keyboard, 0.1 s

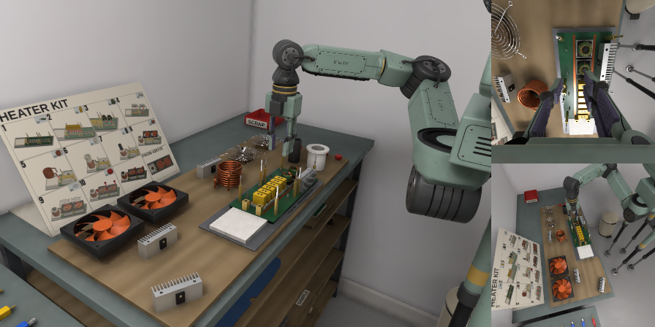R 110 375 924, 0 100 0, 83 0 -56, 37. Base. Camera 514, 2 42 91, 100 -4 0

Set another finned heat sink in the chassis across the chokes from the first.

> a25 r1 w8 e1
